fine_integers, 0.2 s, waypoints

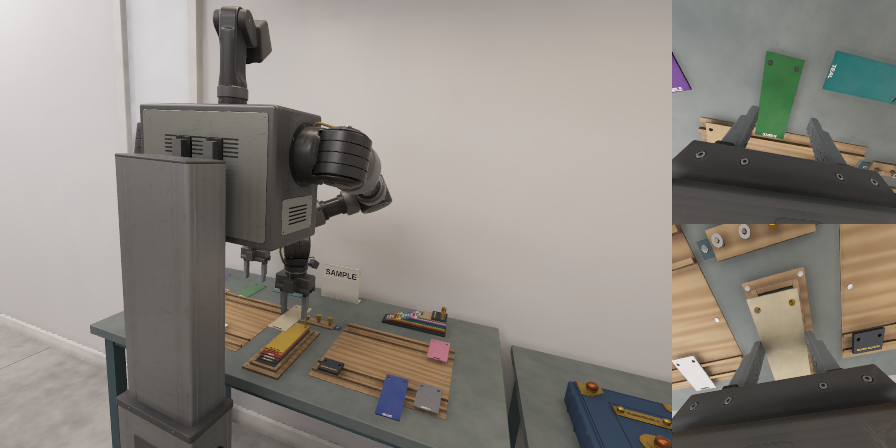R 276 -42 951, 0 0 -100, 5 -100 0, 57. L 518 290 915, -1 -1 -100, 5 -100 1, 68. Base. Camera -576 -549 1437, 89 41 -21, 43 -90 7
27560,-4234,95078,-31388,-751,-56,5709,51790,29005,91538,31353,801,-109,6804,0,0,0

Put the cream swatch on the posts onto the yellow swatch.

27171,-4153,94437,-31376,-991,-53,4702,52784,30319,89576,31365,803,-17,6804,-1,0,-4
